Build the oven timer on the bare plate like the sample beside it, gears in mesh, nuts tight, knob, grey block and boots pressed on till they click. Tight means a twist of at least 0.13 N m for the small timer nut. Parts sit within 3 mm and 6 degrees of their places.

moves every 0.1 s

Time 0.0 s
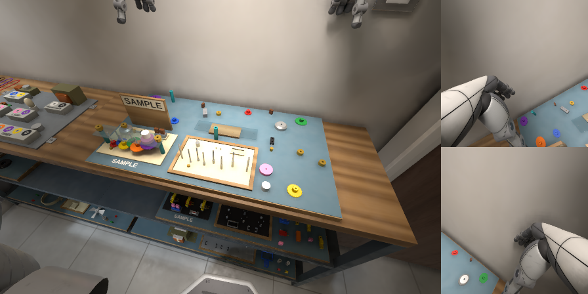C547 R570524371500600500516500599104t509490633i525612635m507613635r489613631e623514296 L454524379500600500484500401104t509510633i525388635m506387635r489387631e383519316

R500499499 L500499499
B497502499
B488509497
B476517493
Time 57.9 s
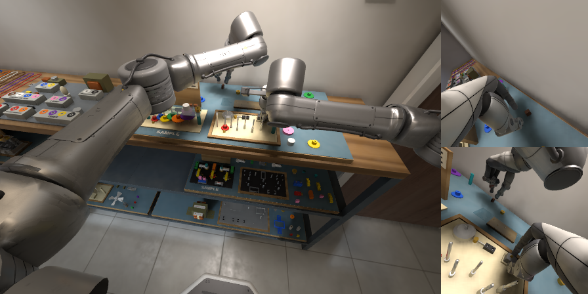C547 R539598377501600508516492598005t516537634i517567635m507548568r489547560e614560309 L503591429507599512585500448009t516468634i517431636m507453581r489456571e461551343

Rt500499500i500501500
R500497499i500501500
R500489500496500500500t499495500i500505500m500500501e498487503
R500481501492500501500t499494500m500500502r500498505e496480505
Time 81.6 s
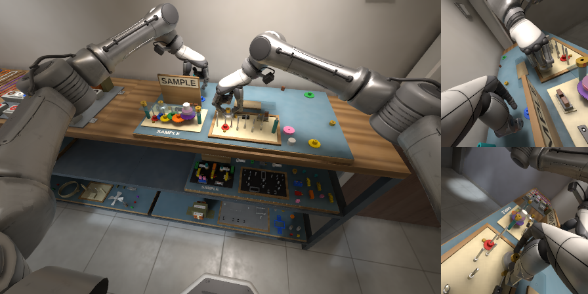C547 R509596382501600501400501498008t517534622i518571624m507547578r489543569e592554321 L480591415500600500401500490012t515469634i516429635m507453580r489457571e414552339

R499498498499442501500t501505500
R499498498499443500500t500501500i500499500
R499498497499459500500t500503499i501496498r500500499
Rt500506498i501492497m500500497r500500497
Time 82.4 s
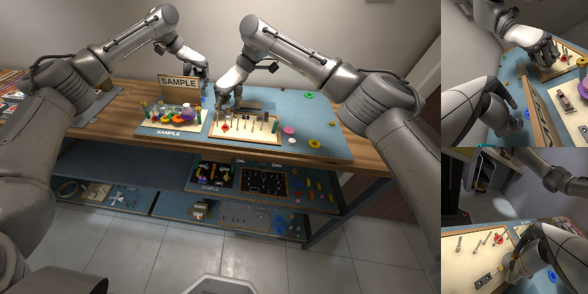C547 R509597381501600500406501466003t517537622i518566623m507547575r489543567e582553323 L480591415500600500401500490012t515469634i516429635m507453580r489457571e414552339

R500499498501557501500t500509497m500500497r500500497
R500499498501555501500t500509497m500500497r500501497
R500499498501554501500e527502489
R500499498501553501500t500508497i501492497m500500497r500501497e514512493
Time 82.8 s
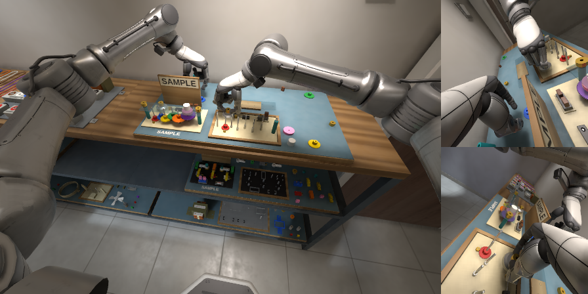C547 R509597381502600499411502545003t518538622i518567623m507547572r489544563e600553318 L480591415500600500401500490012t515469634i516429635m507453580r489457571e414552339

R500499499501553501500t500504499i501495499m500500499r500500499
R500499499501555501500t499500500i500499500m500500501r500499501
R500498499502546500500t500499500i500500499
R500499499502525500500t500499500i500500499
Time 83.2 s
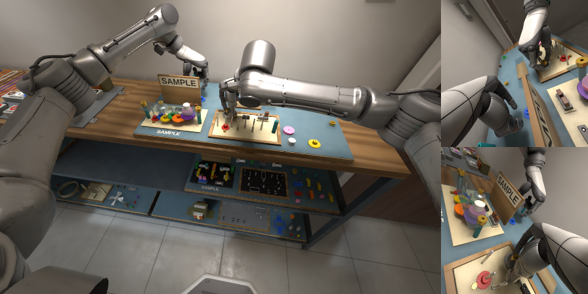C547 R508596381500600499464500593004t517537622i518568624m507547571r489544563e598556318 L480591415500600500401500490012t515469634i516429635m507453580r489457571e414552339

R501499499501498500500t500499500i500500499
R502500498500469499500t500499500i500501500
R502500499499450499500t499496500i499503500
R502499500500445500500t500497500i500504500
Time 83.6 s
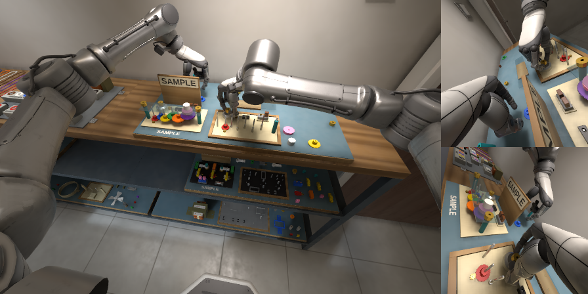C547 R509597381501600499436501577007t517535622i518570623m507547572r489543563e601555317 L480591415500600500401500490012t515469634i516429635m507453580r489457571e414552339

R501497500500445501500i500503500
R501497500500445501500t500498500i500501500m500500504r500500503
R499497499500444502500t500503500i500498500m500500509r500500508
R499498498499443502500t501505500i500496500
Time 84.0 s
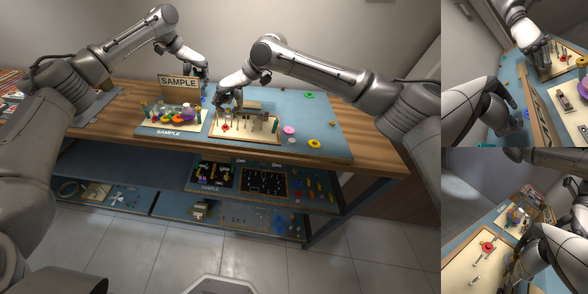C547 R509597382501600501400501508010t517532622i518572623m507547576r489543567e595554320 L480591415500600500401500490012t515469634i516429635m507453580r489457571e414552339

R499498498499443501500i500496500
R499498499500442500500t501505500i501495500
R498498498500448500500t500499500i501495500
R498498496499470500500t500502499i500499499
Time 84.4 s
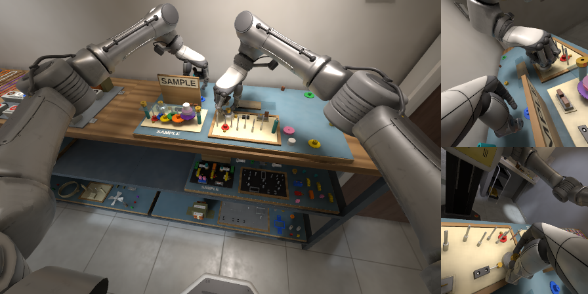C547 R509597382500600501419500441004t517537623i518568624m507547580r489543571e568551326 L480591415500600500401500490012t515469634i516429635m507453580r489457571e414552339

R499498496499496499500t500506498i500497498m500500498r500500498
R501498498500525499500t501511496i500495497m500500496r500500497e531505497
R501498498501546500500t501511496i501493497r500500497
R501498497501556501500t501510497m500500496r500500497
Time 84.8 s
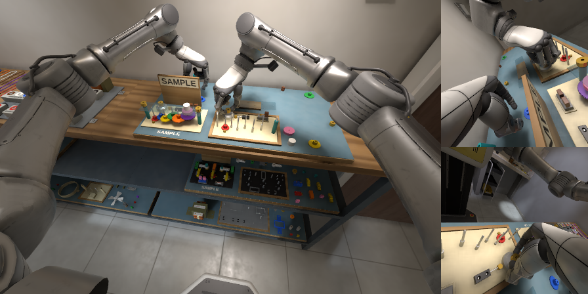C547 R509597382501600500410501457003t517537622i518567623m507547577r489544569e579553324 L480591415500600500401500490012t515469634i516429635m507453580r489457571e414552339

R501498497500557501500t500509497m500500497r500500497
R500499498500556501500t500508497m500500497r500500497e549496483
R500499498501555501500t500508497m500500497r500500497
R500499498501553501500e520509491
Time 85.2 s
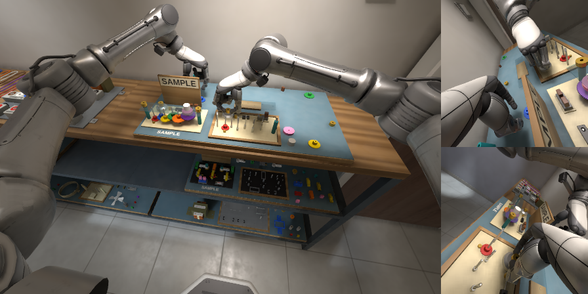C547 R509597381502600499407502537003t518538622i518567623m507547573r489544565e599552318 L480591415500600500401500490012t515469634i516429635m507453580r489457571e414552339

R500499499501552501500t500506498i501494498m500500498r500500498
R500499499502554501500t500502499i500498499m500500501r500500501
R500498499502554500500t500499500i500500499
R500498499501537501500i500500499
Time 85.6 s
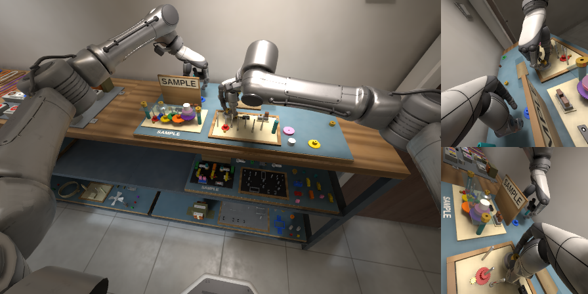C547 R509597381500600499459501591004t517537622i518568623m507547573r489544565e599557318 L480592415500600499401500490012t515469634i516429635m507453580r489457571e414552339

R501499499501512500500t500499500i500500499
R502500499500482499500t500499500i500501500
R502500499500458499500t500497500i500502501
R502499499500446500500i500503501
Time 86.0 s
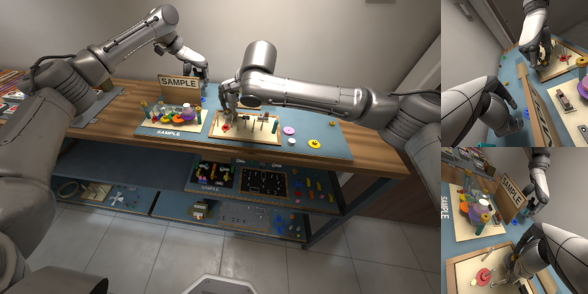C547 R509597381501600499444501583007t517535622i518569623m507547573r489544565e600556317 L480592415500600500401500490012t515469634i516429635m507453580r489457571e414552339

R501498499500445501500
R500497500500445501500i500501500m500500501
R499497500500445501500m500500507r500500506
R499497499499444502500t501504500i500496500
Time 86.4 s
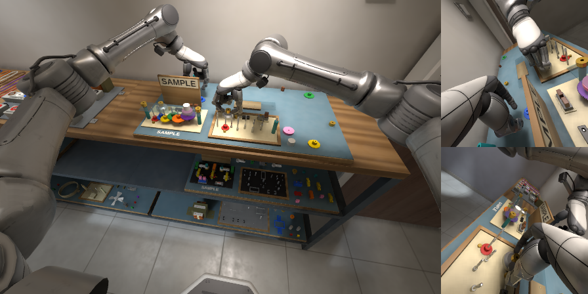C547 R509597382502600501402502518009t517533622i518572623m507547575r489543566e597554319 L480592415500600500401500490012t515469634i516429635m507453580r489457571e414552339

R499497499499443501500r500500505
R499498498499442501500t501504500i500496500
R498498498499442500500t500499500i500496500
R498498497499458500500t500501499i500498499
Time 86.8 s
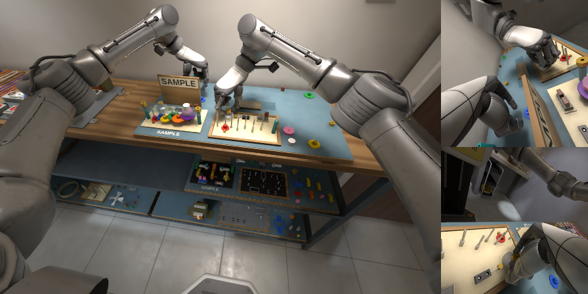C547 R509597382500600501420500440005t517536622i518568624m507547580r489543571e571552325 L480592415500600500401500490012t515469634i516429635m507453580r489457571e414552339

Rt501505498i501496498m500500498r500500498
R501498497500512500500t501510497i501493497m500500496r500500497
R502498497500538500500t501510497r500500497e553510494
R502498497500552500500t501509498m500500497r500500497
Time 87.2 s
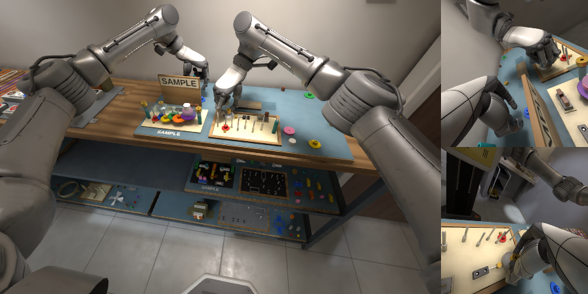C547 R509597382501600500414501448004t517536622i518566623m507547576r489543569e575552325 L480591415500600500401500490012t515469634i516429635m507453580r489457571e414552339

R501498497500557501500t500509497i501493497m500500497r500500497
R500498497501557501500t500508498m500500497r500500497
R500499497501555501500t500508497m500500497r500500497
R500499497501554502500t500508497m500500497r500501497e529503488
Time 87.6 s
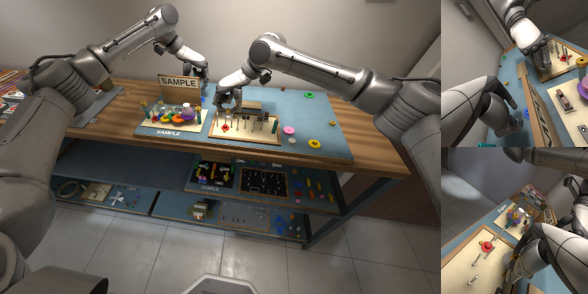C547 R509597382502600500402502517004t517537622i518566623m507547573r489543565e597552319 L480591415500600500401500490012t515469634i516429635m507453580r489457571e414552339

R499499497501553502500e514514493
R499499497501553501500t500505499i501496499r500500499
R499498498501555500500t500500501i500499500m500500501r500499501
R499498498502546500500t500499500i500500499m500500502r500499502
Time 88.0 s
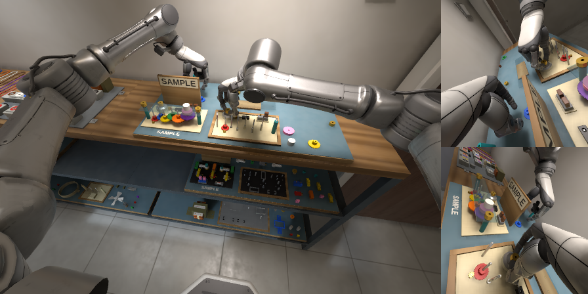C547 R509597381501600499442501581004t517537622i518567623m507547571r489544563e599556318 L480591415500600499401500490012t515469634i516429635m507453580r489457571e414552339

R499498499502525500500t500499500i500500499
R501499499501508500500t500499499i500500499
Rt500499500i500501500
Rt500497499i500503500
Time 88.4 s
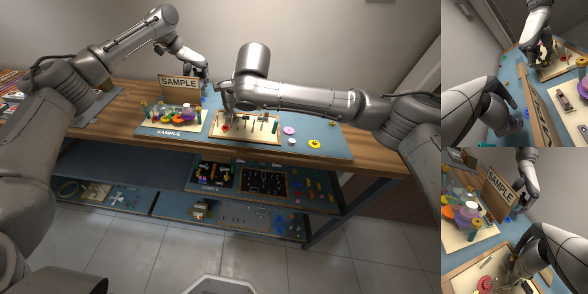C547 R509597381500600500471500596006t517535622i518568623m507547573r489543565e597558319 L480591415500600500401500490012t515469634i516429635m507453580r489457571e414552339

Rt500497500
R500499499
Rt500498500m500500503r500500503
Ri500499501m500500505r500500505
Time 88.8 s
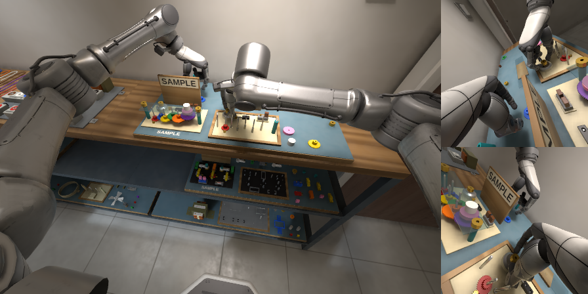C547 R509597381500600500471500596011t517532622i518571623m507547574r489543565e597557319 L480591415500600500401500490012t515469634i516429635m507453580r489457571e414552339

R500500499m500500506r500500505
hold
Ri499500500r500500502
hold
Ri500501500m500500501
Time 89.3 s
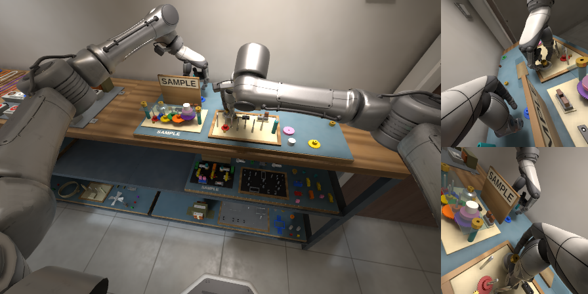C547 R508597381500600500471500596011t516531622i518570624m507547579r489543571e597558319 L480591415500600500401500490012t515469634i516429635m507453580r489457571e414552339

R501499499500498500500
R501499499500479500500
R501499498500457500500
R502499499500447500500
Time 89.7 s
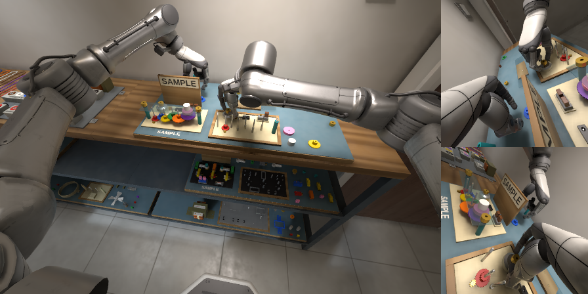C547 R509597381501600500444501583012t516531622i518571624m507547580r489543571e600557317 L480591415500600500401500490012t515469634i516429635m507453580r489457571e414552339

R502498499500445501500
R501498500499445501500
R499497500499446501500i500499500
R498497499500444501500t500503500i500496500
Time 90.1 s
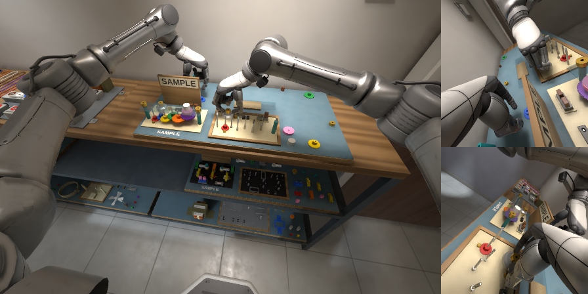C547 R509597382502600500402502519012t516531622i518571624m507547580r489543571e596554319 L480591415500600500401500490012t515469634i516429635m507453580r489457571e414552339

R499498498500443501500t500504500i500495500
R499498497499442501500t501504500i501495500
R499498498499443500500t501504501i500499500
R499498497499459500500t501504500
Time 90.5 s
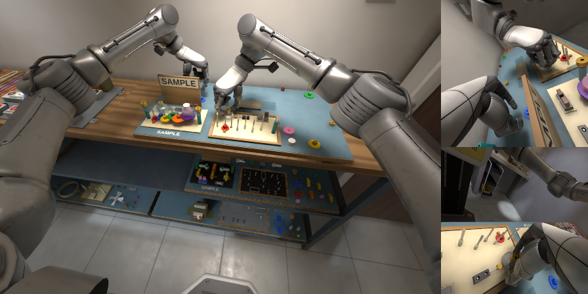C547 R509597382500600501414500449006t517535622i518567624m507547580r489543571e571552325 L480591415500600500401500490012t515469634i516429635m507453580r489457571e414552339

R500498496499481499500t500501499i500496498
R502499496500511499500t500505498i501493497m500500497r500501498
R502499497500538499500t501508497i502490496r500500497e552512494
R502499497500553500500t501509497m500500496r500500497
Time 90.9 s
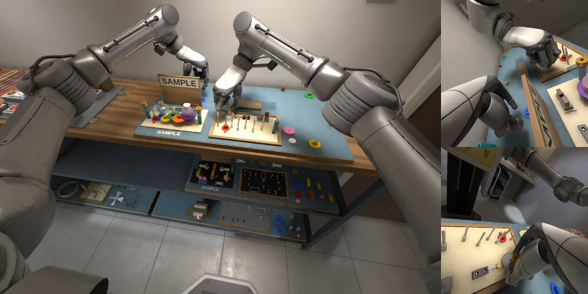C547 R509597382501600500415501448005t517535622i519565623m507547578r489544569e575553325 L480591415500600500401500490012t515469634i516429635m507453580r489457571e415552339

R502498498500557500500t500509497m500500497r500500497e563506485
R501498498500557501500t501509497m500500497r500500497
R500499497501556501500t501508497m500500497r500500497
R500499497501554502500t501508497m500500497r500500497e528502489
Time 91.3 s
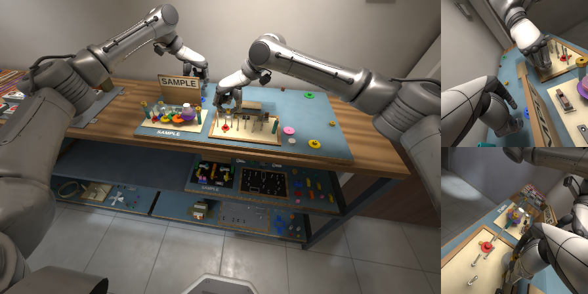C547 R509597382502600499404502527004t517536622i519565623m507547574r489544566e598553319 L480592415500600499401500490012t515469634i516429635m507453580r489457571e414552339

R500499497501553502500e513514494
R500499497501553501500t500505499i500496499
R499498498501555500500t500501500i500499500m500500501r500500501
R499498498502547500500t500499500i500500499m500500502r500500502
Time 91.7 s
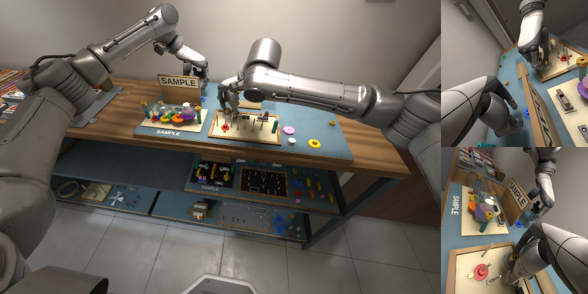C547 R509597381500600499450501587005t517536622i518566624m507547572r489544564e599556318 L480591415500600499401500490012t515469634i516429635m507453580r489457571e414552339

R499498498502526500500t500499500
R501499499501498500500t500499500i500500499
R501500499500469500500t500498500i500501500
R502500498500451500500t499496500i500503500
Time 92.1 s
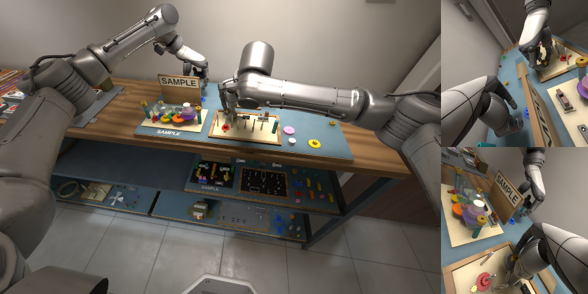C547 R508597381500600500453501588007t517534622i518567623m507547574r489544566e599557318 L480591415500600500401500490012t515469634i516429635m507453580r489457571e414552339

R502498499500445500500t500497500
R501497500500445501500t500499500i500502500
R500498500500445501500m500500503r500500502
R499498499500445501500t500502500i499499500m499500506r500500506
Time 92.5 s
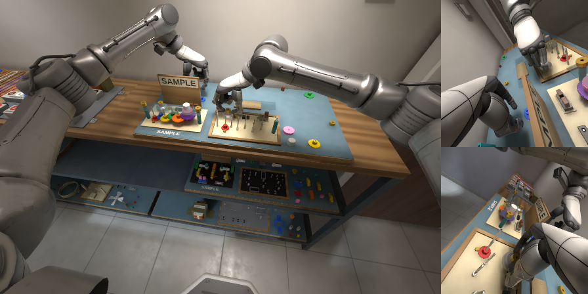C547 R509597382501600500404501528011t517531622i518570623m507547575r489544566e598554319 L480591415500600500401500490012t515469634i516429635m507453580r489457571e414552339

R499497499499444501500t501504500i500496500
R499497498499442501500t501504500
R499498498500442500500t501504500i501496500
R499498497500448500500t500501500i500501500
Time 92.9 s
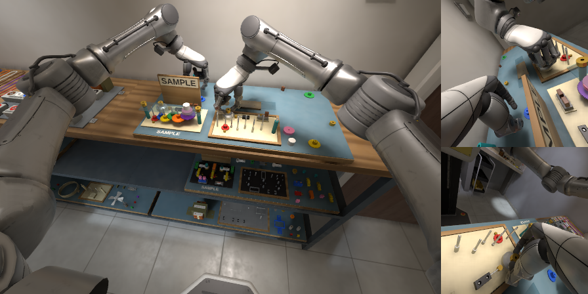C547 R509597382500600501414500449006t517535622i518568624m506547579r489544572e575553325 L480591415500600500401500490012t515469634i516429635m507453580r489457571e414552339

R499498496499469500500t500502499i500497499r500500499
R500499497499496499500t500505498i500494497m500500497r500500497
R502499498500526499500t501509497i501491497r500500497e533506497
R502499497500547499500t501509497i501493497m500500496r500500497
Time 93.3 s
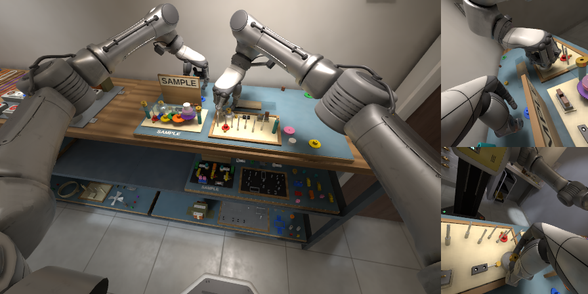C547 R509597382501600500420501440005t517535622i519566623m506547577r489544569e571551325 L480591415500600500401500490012t515469634i516429635m507453580r489457571e415552339

R502498497500556500500t500509498m500500497r500500497
R501498497500557501500t500508498m500500497r500500497
R500499498501557501500t500508498i501493497m500500497r500500497e549497484
R500499498501555501500t500508497m500500497r500501497
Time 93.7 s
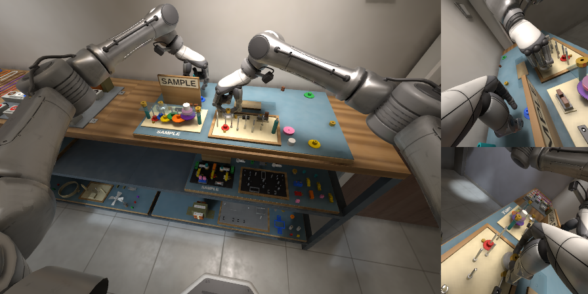C547 R509597382502600499402502517004t517536622i519566623m507547573r489544565e595553319 L480591415500600499401500490012t515469634i516429635m507453580r489457571e414552339

R500499497501553502500t500508497m500500497r500501497e522510490
R499499497501552501500t500506498i501494498
R500499498501554501500t500502499i500498499m500500501r500499500e495515501
R499498498502554500500t500499500i500499500r500499502
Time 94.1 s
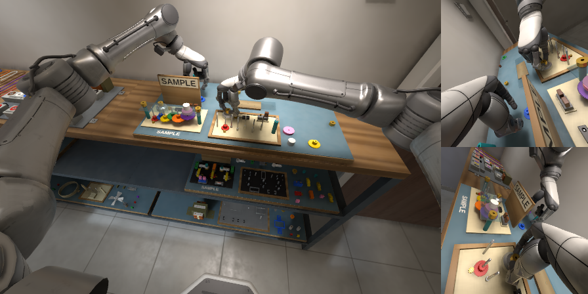C547 R509597381500600498442501581004t517536622i518566623m507547571r489545563e600556317 L480591415500600499401500490012t515469634i516429635m507453580r489457571e414552339

R499498498502537500500i500500499
R500498499502513500500t500499500i500500499
R501500499500482500500t500499500i500501499
R502500499500458499500t500497500i500503500
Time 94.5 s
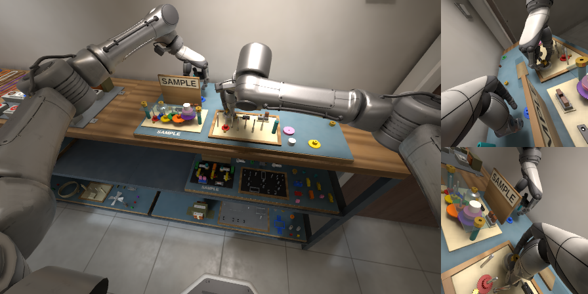C547 R508597381500600500467500594006t517535622i518567622m507547572r489544565e599558318 L480591415500600500401500490012t515469634i516429635m507453580r489457571e415552339

R502499499500447500500
R501497499500445501500
R500497500500445501500t500498500m500500502r500500501
R500497500500445501500t500500501i499501501m500500508r500500507
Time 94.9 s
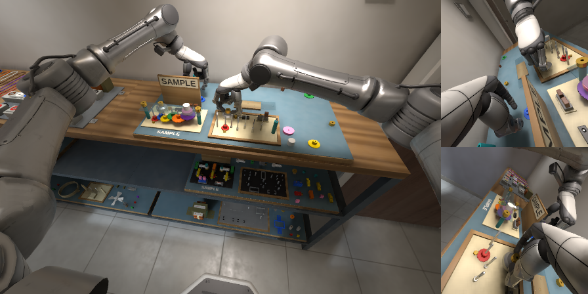C547 R509597381501600500412501547010t517532622i518570623m507547572r489544565e599554318 L480591415500600500401500490012t515469634i516429635m507453580r489457571e414552339

R499498499500444501500t501504500i500498501
R499498498499443501500i500497501
R499498498499442501500t501505500i501495500r500500501
R499498498499443500500t501504500i501495500
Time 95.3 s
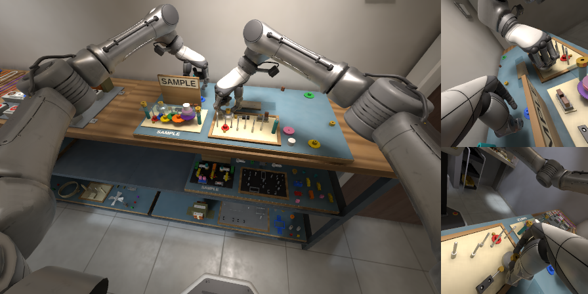C547 R509597382500600501409500458006t517535622i518568624m507546580r489544571e579554324 L480591415500600500401500490012t515469634i516429635m507453580r489457571e414552339

R499498497499458500500t500501500i500499499
R499498496t500503499i500496498m500500499r500500499
R501498496500512499500t501507497i501493497m500500497r500500497
R502498497501538499500t501509497i501492497m500500496e553509495
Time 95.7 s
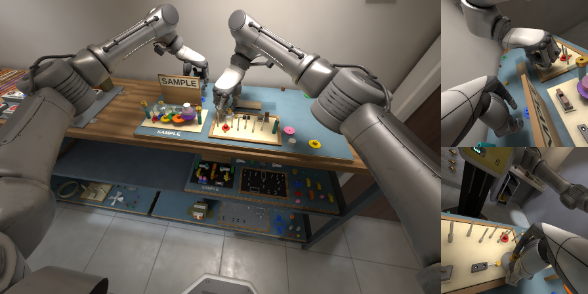C547 R509597382500600500424500434005t517535622i519566623m507547579r489544570e568551326 L480591415500600500401500490012t515469634i516429635m507453580r489457571e415552339

R502499497500553500500t501509497m500500496r500500497
R501498497500557501500t501509497i501493497m500500497r500500497
R500498497500557501500t500509497m500500497r500500497
R500499497501555501500t500509497m500500497r500500497
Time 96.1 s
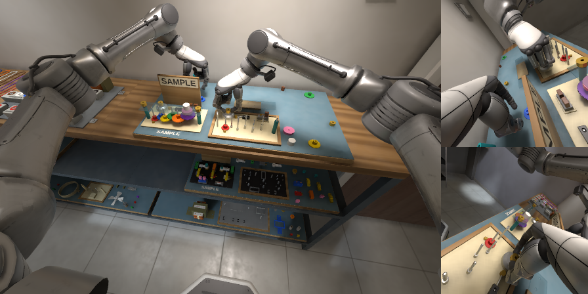C547 R509597382502600500400502498004t517536622i519566623m507547574r489544567e594553320 L480591415500600500401500490012t515469634i516429635m507453580r489457571e414552339

R500499497501554501500e527503489
R499499497501553501500t500509497m500500497r500501497e512514494
R499499497501553501500t500505499i501496499m500500499r500500499
R499499498501555501500t500501500i500499500m500500501r500500501
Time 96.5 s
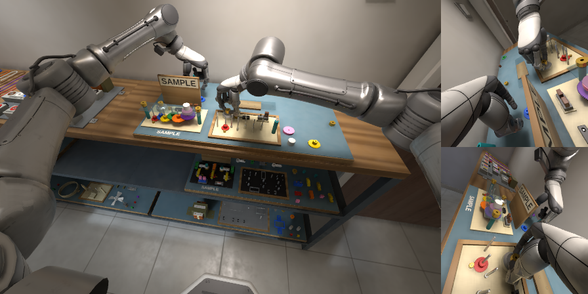C547 R509597381501600499434502575004t517536622i518566623m507547571r489544563e601556317 L480591415500600499401500490012t515469634i516429635m507453580r489457571e414552339

R499498498502546501500t500499500i500499500
R499498498502525500500t500499500i500500499
R500499499501508499500t500499499i500500499
Rt500498499i500501499
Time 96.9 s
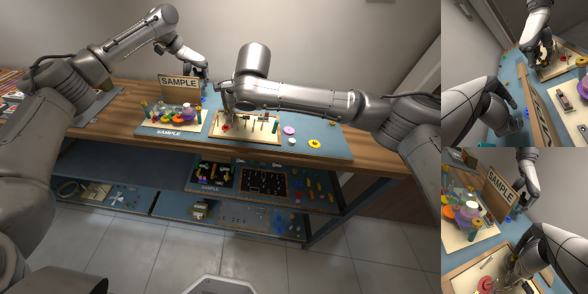C547 R509597381500600500471500596006t517535622i518567623m507547572r489544565e597558319 L480591415500600500401500490012t515469634i516429635m507453580r489457571e414552339

Rt500496500i500503500
hold
Rm500500502r500500502
R501499499500490500500m500500505r500499504
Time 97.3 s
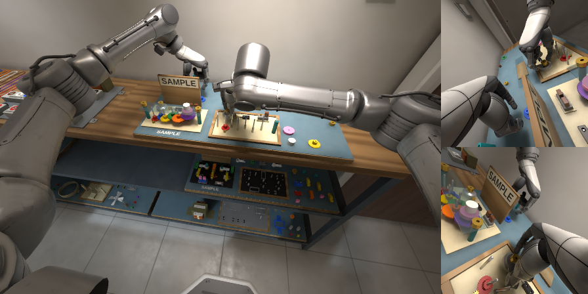C547 R508597381500600500471500596011t516531622i518570623m507547573r489544565e597558319 L480591415500600500401500490012t515469634i516429635m507453580r489457571e414552339

R501499499500468500500m500500506r500499505
R501500498499451500500r500500504
R501498499500445501500m500501503
R501497500500445501500
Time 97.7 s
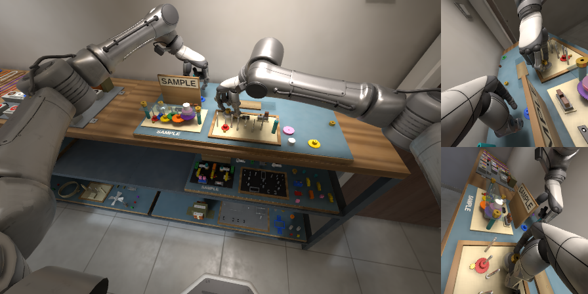C547 R508597381501600500422501563011t516531622i518571623m507547579r489543570e601555317 L480591415500600500401500490012t515469634i516429635m507453580r489457571e414552339

R501498500500446501500r500500501
R499498499499445501500t501502500i500499501m500500501
R499498498499443501500t501505500i500496501
R499498498499442501500
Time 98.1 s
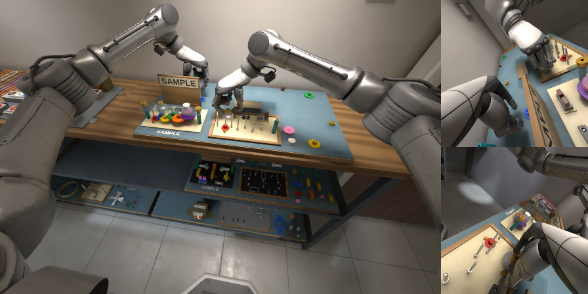C547 R509597382501600500400501498011t517532622i518570624m507547580r489543571e589554322 L480591415500600500401500490012t515469634i516429635m507453580r489457571e414552339

R499498498499442501500t501505500i500495500
R499498497499449500500t500502500i500499499
R499498496499470499500t500502499i500496498m500500499
R500498496500496499500t500506498i501493497m500500497r500500497
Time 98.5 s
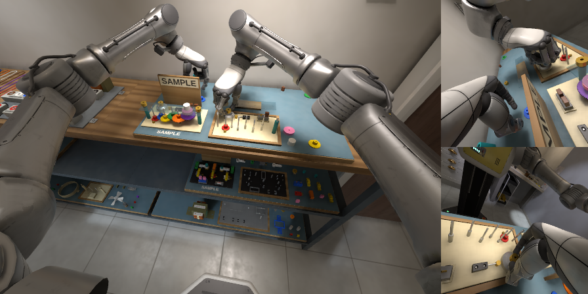C547 R509597382499600500430499429006t517535623i518567624m507547580r489543571e565550326 L480591415500600500401500490012t515469634i516429635m507453580r489457571e415552339

R502499497500526499500t501509497i502491496m500500496e536507496
R502499498500547499500t501510497i501493497m500500496r500500497
R502499497500556500500t501510497i501493497m500500497r500500497
R501499497500557501500t501509497m500500497r500500497
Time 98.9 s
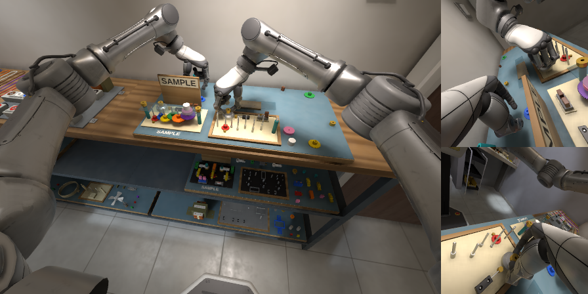C547 R509597382502600500403502476004t517536622i519565623m507547575r489544567e585554323 L480591415500600500401500490012t515469634i516429635m507453580r489457571e414552339

R501499497501557501500t501509497m500500497r500500497e548497485
R500499497501555501500t501509497m500500497r500501497
R500499497501553502500t501509497m500500497r500501497e522509490
R500499497501553502500t500507498i501493498e508520495
